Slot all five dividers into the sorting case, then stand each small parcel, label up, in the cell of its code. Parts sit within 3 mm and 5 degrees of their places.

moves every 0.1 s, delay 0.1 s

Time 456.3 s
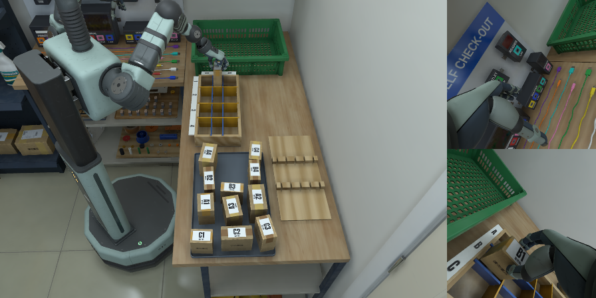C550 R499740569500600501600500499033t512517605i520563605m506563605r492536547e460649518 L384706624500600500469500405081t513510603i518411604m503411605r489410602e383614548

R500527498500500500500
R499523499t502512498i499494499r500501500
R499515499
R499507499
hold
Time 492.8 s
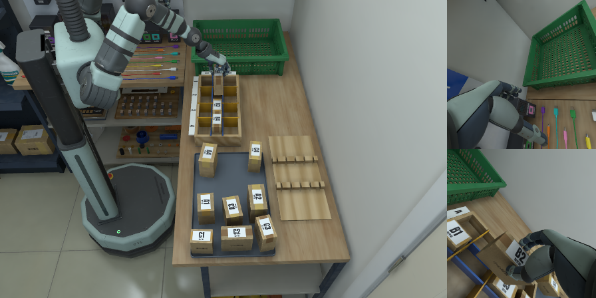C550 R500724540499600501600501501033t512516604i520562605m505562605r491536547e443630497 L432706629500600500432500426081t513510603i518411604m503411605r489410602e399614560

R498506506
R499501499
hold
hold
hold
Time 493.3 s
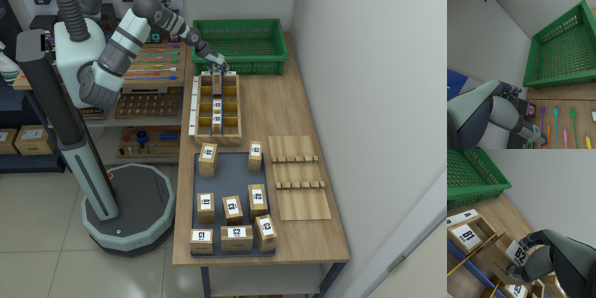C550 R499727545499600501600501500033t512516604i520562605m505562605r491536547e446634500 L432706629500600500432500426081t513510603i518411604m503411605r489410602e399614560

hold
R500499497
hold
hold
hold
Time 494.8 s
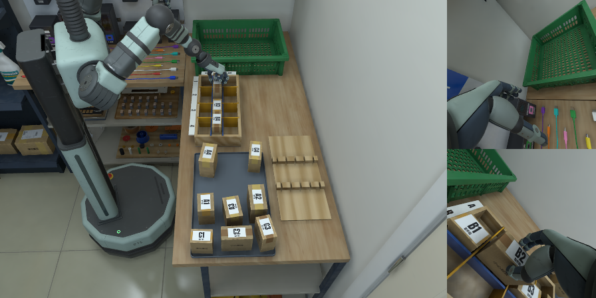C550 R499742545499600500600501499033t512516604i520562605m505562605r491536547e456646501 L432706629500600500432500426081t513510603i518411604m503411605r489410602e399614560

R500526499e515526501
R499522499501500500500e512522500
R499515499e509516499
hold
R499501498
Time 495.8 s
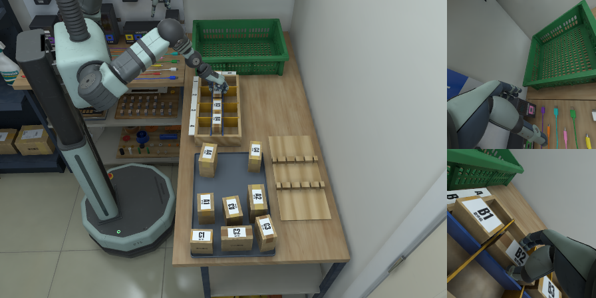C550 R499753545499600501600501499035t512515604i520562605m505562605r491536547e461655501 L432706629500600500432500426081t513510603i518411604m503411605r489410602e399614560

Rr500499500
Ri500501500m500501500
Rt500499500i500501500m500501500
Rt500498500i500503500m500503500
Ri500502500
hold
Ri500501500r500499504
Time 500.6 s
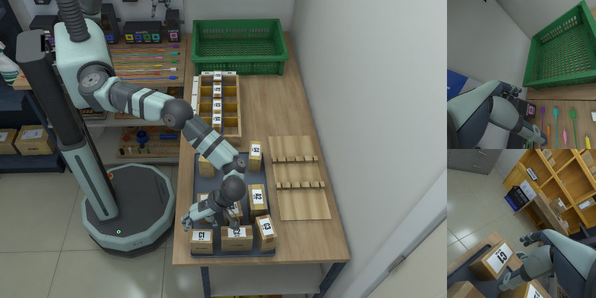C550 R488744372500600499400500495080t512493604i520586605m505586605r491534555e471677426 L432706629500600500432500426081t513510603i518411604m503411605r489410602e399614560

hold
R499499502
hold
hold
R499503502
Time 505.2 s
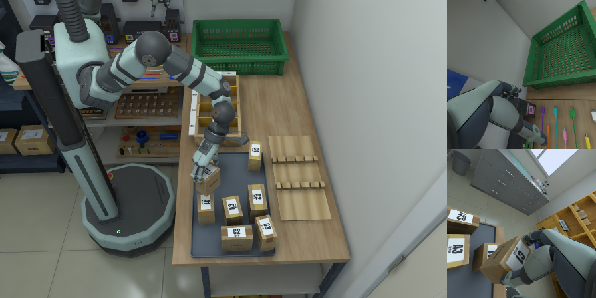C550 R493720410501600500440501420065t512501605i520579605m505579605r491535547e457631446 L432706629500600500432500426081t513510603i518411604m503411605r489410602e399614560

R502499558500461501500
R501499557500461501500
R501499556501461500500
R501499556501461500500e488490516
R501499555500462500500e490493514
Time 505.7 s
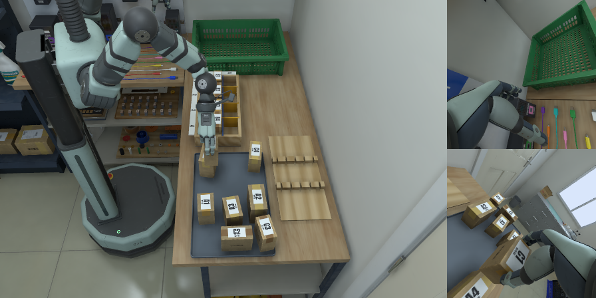C550 R495720441500600500506500400065t512501605i520579605m505579605r491536547e448622458 L432706629500600500432500426081t513510603i518411604m503411605r489410602e399614560

R501499556500462500500
R500500556501462500500
R498499556501461500500
R498499556500461500500
R498499556500462500500
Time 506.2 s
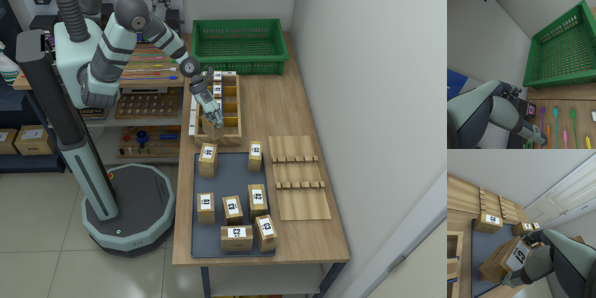C550 R495720470500600501569500427065t512501605i520579605m505579605r491536547e443618466 L432706629500600500432500426081t513510603i518411604m503411605r489410602e399614560

R497500556501462500500
R497500555501461500500
R496499555501461500500
R496499555501461500500
R495500555500462500500
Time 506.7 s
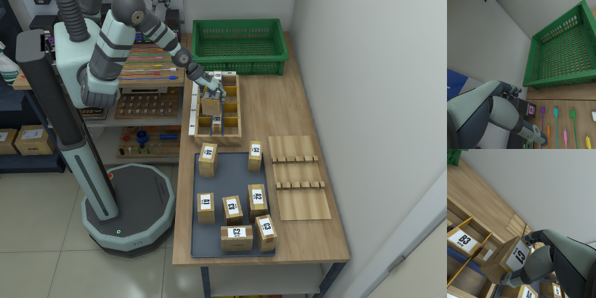C550 R494719503500600500600500496065t512501605i520579605m505579605r491536547e441618470 L432706629500600500432500426081t513510603i518411604m503411605r489410602e399614560

R494500555500461500500
R493499555500461501500
R493499555501461501500
R493499554501462500500
R492499554501461500500
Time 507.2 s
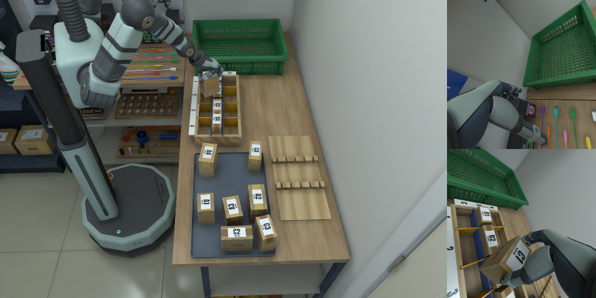C550 R491720529499600500583501555065t512501605i520579605m505579605r491536547e447622471 L432706629500600500432500426081t513510603i518411604m503411605r489410602e399614560

R491499555501461500500
R491500555501461500500
R490505553501462500500t501511501i499495501
R490513548500465500500
R492518537501473500500
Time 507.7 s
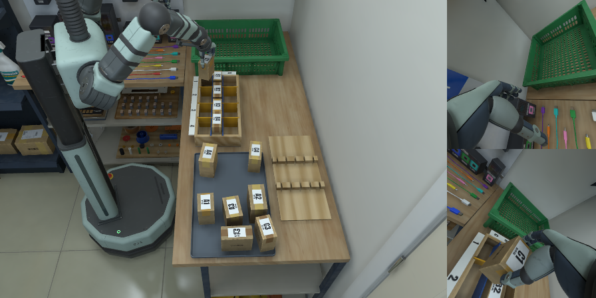C550 R487720557499600500529500596065t512501605i520579605m505579605r491536547e456632480 L432706629500600500432500426081t513510603i518411604m503411605r489410602e399614560

R494518524501482500500
R497512510501491500500
R498504502
hold
hold
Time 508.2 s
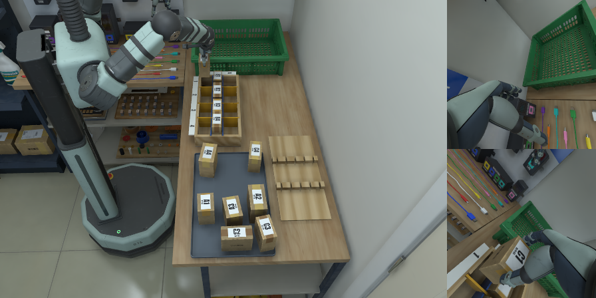C550 R485728569499600500500500600065t513501605i520579606m505579605r491536547e460642490 L432706629500600500432500426081t513510603i518411604m503411605r489410602e399614560

R500499499
hold
R501501499
R502506498499500500500
R503513497
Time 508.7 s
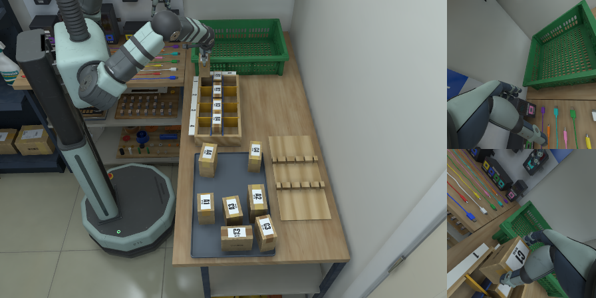C550 R485728569499600501500499600065t513501605i520579606m505579605r491536547e460643490 L432706629500600500432500426081t513510603i518411604m503411605r489410602e399614560

R502520497
R501523498
R500522499
R499520499t500510500
R499519499
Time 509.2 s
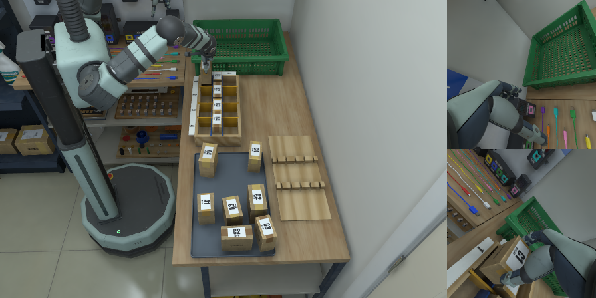C550 R487739569499600500500500600065t513501605i520579606m505579605r491536547e463650493 L432706629500600500432500426081t513510603i518411604m503411605r489410602e399614560

R499521499
R499525499
R499527498
R499521498
R499512499
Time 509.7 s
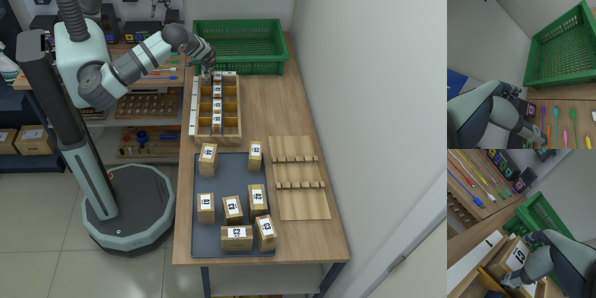C550 R487752569499600499500501600065t513501605i520579606m505579605r491536547e466658495 L432706629500600500432500426081t513510603i518411604m503411605r489410602e399614560

hold
hold
hold
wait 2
Rt499511500i500495500
R500500497
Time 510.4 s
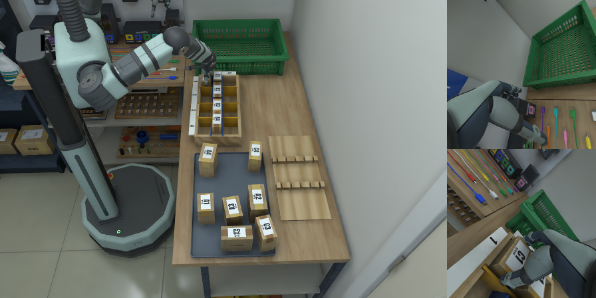C550 R486754569499600500500500600065t513501605i520579606m505578605r491536547e466659496 L432706629500600500432500426081t513510603i518411604m503411605r489410602e399614560

hold
R500500497
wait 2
Rt500510501
Rt500505500i500498500m500497500
Rt500499500i500501500m500500501
Rm500501500
Ri500501500
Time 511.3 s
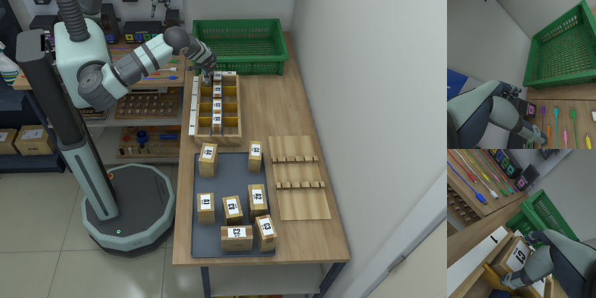C550 R487754568499600500500500600069t512499604i520580605m505580605r491536547e466659495 L432706629500600500432500426081t513510603i518411604m503411605r489410602e399614560

Rt500499500i500501500m500501499
Rt500499500i500502500m500501500
Rt500494500i500505500m500505500r500500501
Rm500506500r500499504
Rm500504500
Rt501499500m500501500r500499504
R499495499r500499504
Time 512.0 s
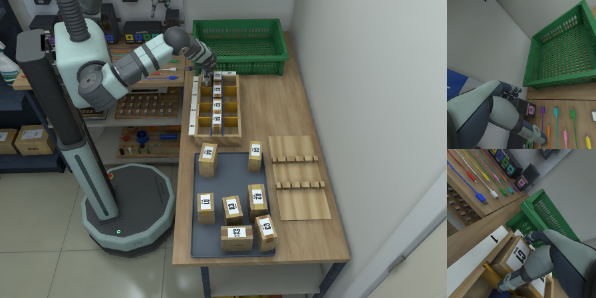C550 R487754568499600500500500600080t512493604i520586605m505586605r492535550e466659495 L432706629500600500432500426081t513510603i518411604m503411605r489410602e399614560

R499487499r500499504
R500475499r500499504e498486493
R499463499e496479491
R499462493500499500500
R499472482
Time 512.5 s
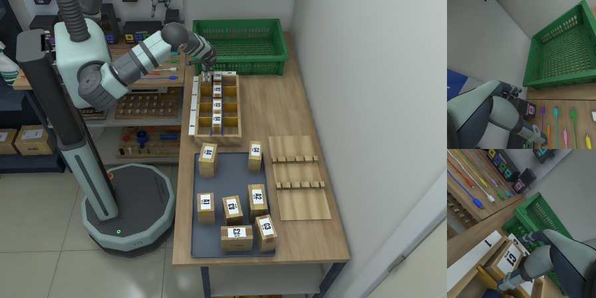C550 R487742568500600500500500600080t513493604i520586605m505586605r492534555e464650491 L432706629500600500432500426081t513510603i518411604m503411605r489410602e399614560

R500485467
R501493452
R501498440
R501499435500499500500
R501499434
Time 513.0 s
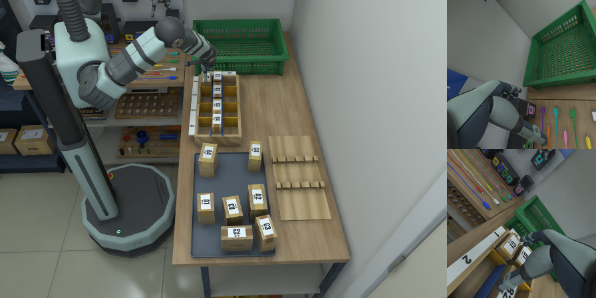C550 R487737546500600500499500600080t513493604i520586605m505586605r492534556e465640474 L432706629500600500432500426081t513510603i518411604m503411605r489410602e399614560

R500499434
R500500435500499500500
R500500435e495495452
R501499435499499500500
R501499435499499500500
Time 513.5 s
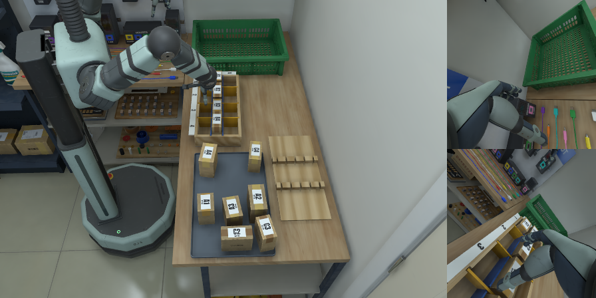C550 R488737512500600500498500600080t513493604i520586605m505586605r492534556e462635449 L432706629500600500432500426081t513510603i518411604m503411605r489410602e399614560

R501499434
R500499435
R501499436500499500500
R501500435
R501500435
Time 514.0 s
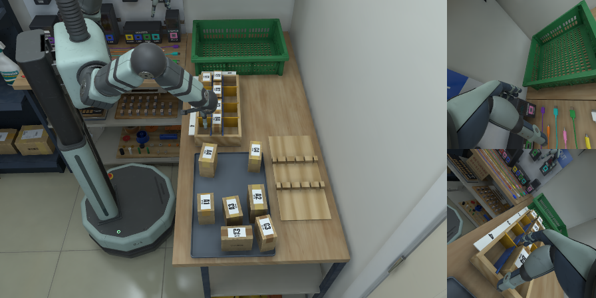C550 R489737478500600500496500600080t513493604i520586605m505586605r492534556e453635429 L432706629500600500432500426081t513510603i518411604m503411605r489410602e399614560

R501499435
R501499436499499500500
R501499436
R500500436
R501500436
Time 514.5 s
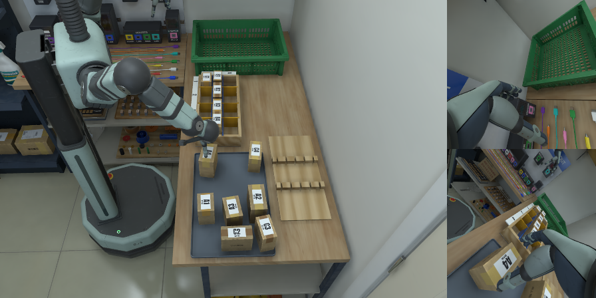C550 R490737444501600500495501600080t513493604i520586605m505586605r492534556e446637417 L432706629500600500432500426081t513510603i518411604m503411605r489410602e400614560

R501499436500499500500
R501499435
R500504438
R500512443
R500518454499499499500
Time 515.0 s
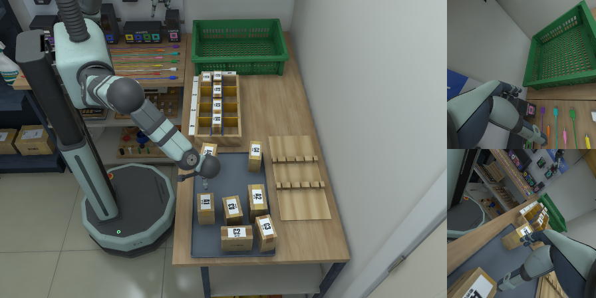C550 R490738411500600500494500600080t513493604i520586605m505586605r492534556e444648407 L432706629500600500432500426081t513510603i518411604m503411605r489410602e400614560

R500519470
R500513485
R499505495
hold
hold
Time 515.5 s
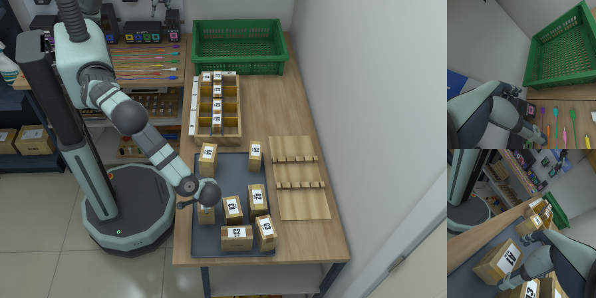C550 R491745399501600499493501600080t513493604i520586605m505586605r492534556e445655403 L432706629500600500432500426081t513510603i518411604m503411605r489410602e400614561

hold
hold
hold
R498499503
hold
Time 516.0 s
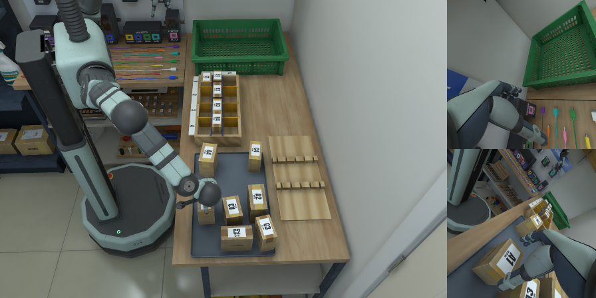C550 R491745399501600499493501600080t513493604i520586605m505586605r492534556e445655404 L432706629500600500432500426081t513510603i518411604m503411605r489410602e400614561

hold
hold
hold
R499502500
R499507500500501500500
R499512500
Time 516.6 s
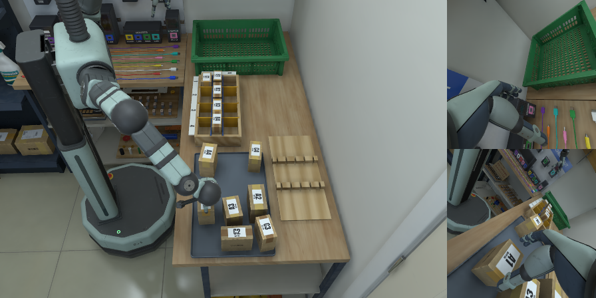C550 R490746399501600499493501600080t513493604i520586605m505586605r492534556e445656403 L432706629500600500432500426081t513510603i518411604m503411605r489410602e400614561

R499515500
R499513500
R498510500
R498505501
hold
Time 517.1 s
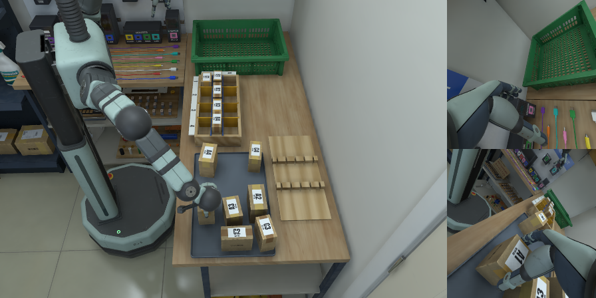C550 R490752399501600499494501600080t513493604i520586605m505586605r492534556e447660403 L432706629500600500432500426081t513510603i518411604m503411605r489410602e400614561

hold
hold
Rt500502500i500497500m500498500
Rt500505500i500494500m500495500
Rm500495500
Rt500504500i500495500m500495500
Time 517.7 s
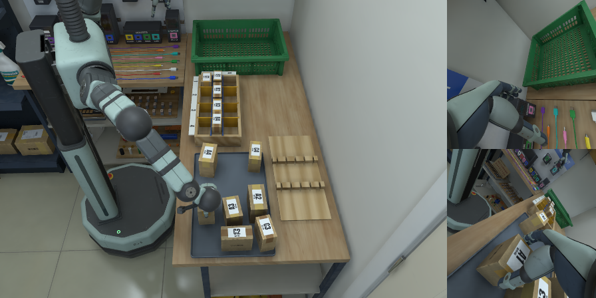C550 R490753399501600499494501600071t513497605i520580605m505582605r492534556e447660403 L432706629500600500432500426081t513510603i518411604m503411605r489410602e400614561

Rt500504500i500495500m500495500
Rt500505500i500499500m500495500
Rt499500500m500499500
Rt500505501i500497501m500499500
Rt500509501i499494501m500497500r500500498
Rt501514501i499493501m500495500
R499497501m500494500r500500497
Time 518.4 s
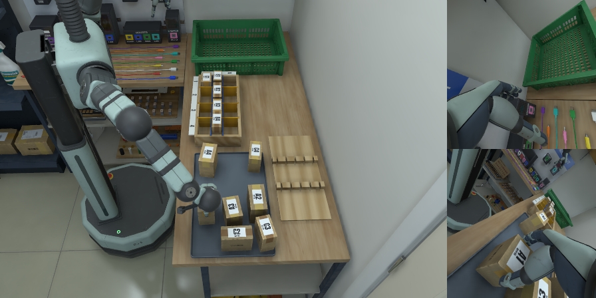C550 R490753399501600499494501600067t513499605i520578606m505579605r492534555e447660403 L432706629500600500432500426081t513510603i518411604m503411605r489410602e400614561

R499491501
R499482500t500511501i500493500r500500498
R499465501r500500498
R498451503r500500498
R500443512
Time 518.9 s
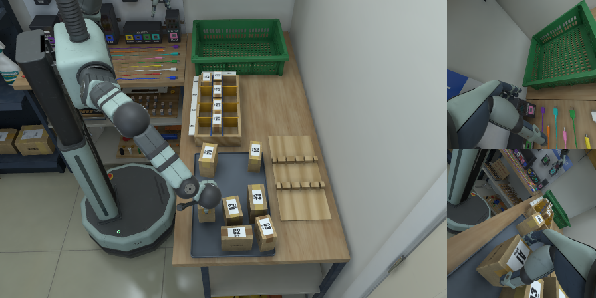C550 R491746399501600499494501600065t513500605i520577605m505578605r492534552e445655404 L432706629500600500432500426081t513510603i518411604m503411605r489410602e400614561

R501445523r500500498e484465511
R504459539500500501500e488469515
R506474553e497474519
R507488562r500501498e508478526
R507496564500501500500e513482528
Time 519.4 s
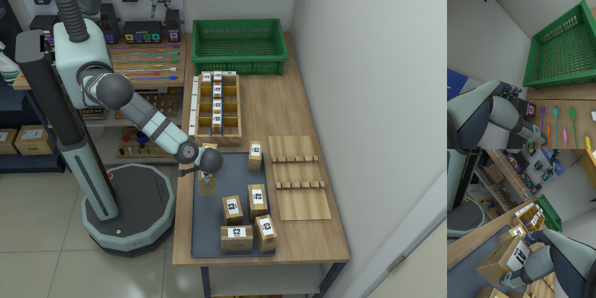C550 R492723414501600499494501600065t513500605i520577605m505578605r492534549e439638411 L432706629500600500432500426081t513510603i518411604m503411605r489410602e400614561

R507499566
R507498566
R507499566501501500500t501512501r500501499
R507499566
R507499566
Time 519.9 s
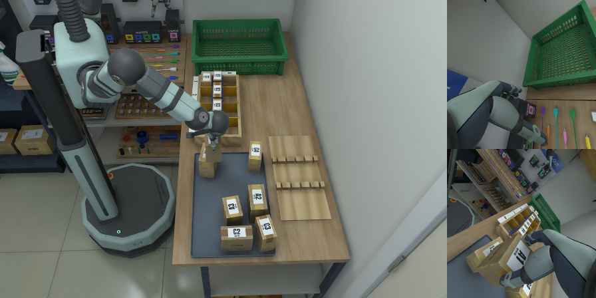C550 R498722451500600499496501600065t513500605i520577605m505578605r492535547e447630427 L432706629500600500432500426081t513510603i518411604m503411605r489410602e400614560

R507499566500501499500
R508499565
R507499565
R507498564
R507499564501501500500
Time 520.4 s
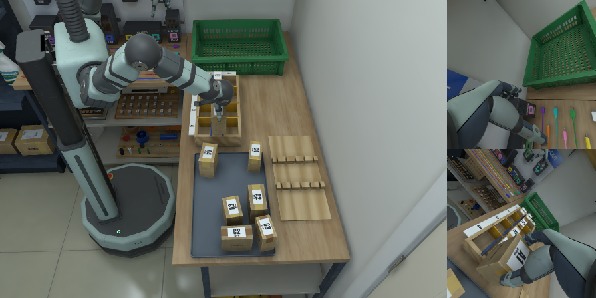C550 R502722486500600499497501600065t513500605i520577605m505578605r492536547e455630442 L432706629500600500432500426081t513510603i518411604m503411605r489410602e400614560

R508499564
R508499565
R508499565500501499500
R508499565
R508499565
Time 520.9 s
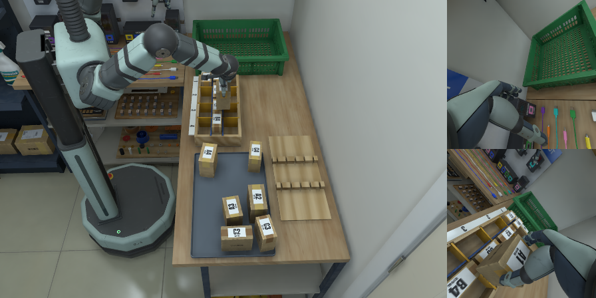C550 R507722520500600499498501600065t513500605i520577605m505578605r492536547e463635462 L432706629500600500432500426081t513510603i518411604m503411605r489410602e399614560

R508499564501501500500
R508499564
R508499563501501499500
R507500561
R506502554
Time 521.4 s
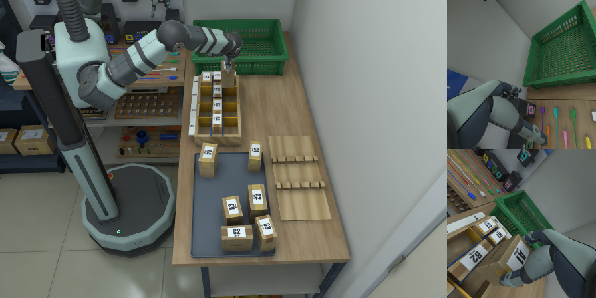C550 R512722553500600499500501600065t513500605i520577605m505578605r492536547e467649485 L432706629500600500432500426081t513510603i518411604m503411605r489410602e399614560

R504506539
R503509524501501500500
R501506510
hold
hold
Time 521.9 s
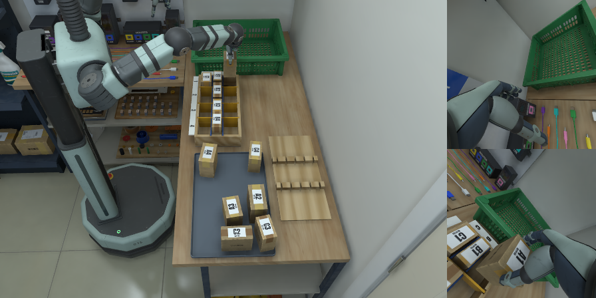C550 R513725569500600500500500600065t513500605i520578605m505578605r492536547e467659494 L432706629500600500432500426081t513510603i518411604m503411605r489410602e399614560

hold
hold
hold
R500499497
R500499496
hold
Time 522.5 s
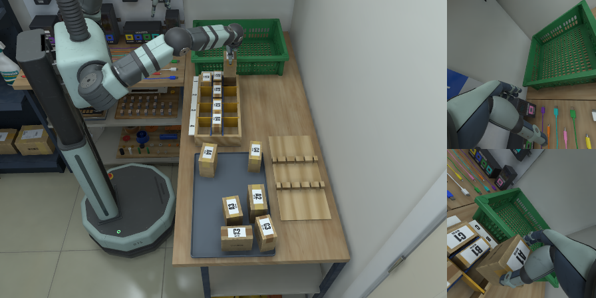C550 R514725569500600500500500600065t513500605i520578605m505578605r492536547e467659494 L432706629500600500432500426081t513510603i518411604m503411605r489410602e399614560

hold
hold
R499505498500500499500
R499512498
R498519498500500499500
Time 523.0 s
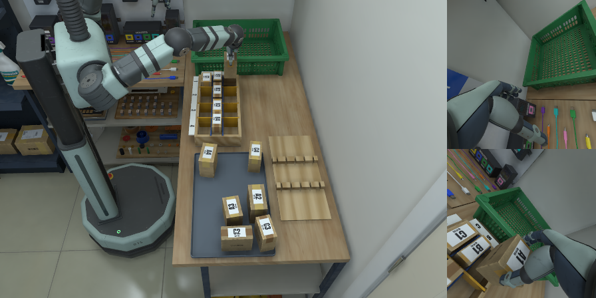C550 R514728568501600500501500600065t513500605i520578605m505578605r492536547e467660493 L432706629500600500432500426081t513510603i518411604m503411605r489410602e399614560

R499522498
R499522498
R499520498
R499519499
R498520499
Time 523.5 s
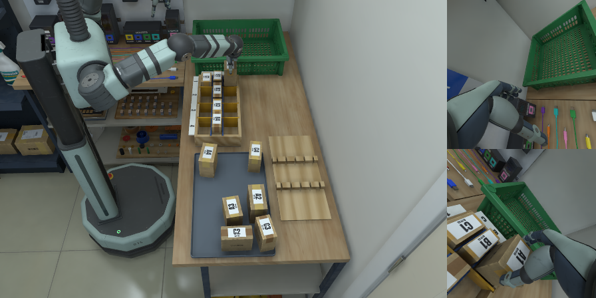C550 R514739568501600500501500600065t513500605i520578605m505578605r492536547e469666495 L432706629500600500432500426081t513510603i518411604m503411605r489410602e399614560

R498525499
R499527499
R499522499
R499514498
R499506498
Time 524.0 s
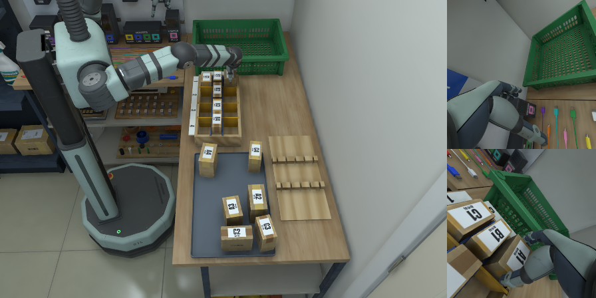C550 R514750568501600500500500600065t513500605i520578605m505578605r492536547e469674496 L432706629500600500432500426081t513510603i518411604m503411605r489410602e399614560

hold
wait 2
Rt500508500i500495500m499496500
Rt500503500i500498500m500499500
Rt500499500i500501500m500501500
hold
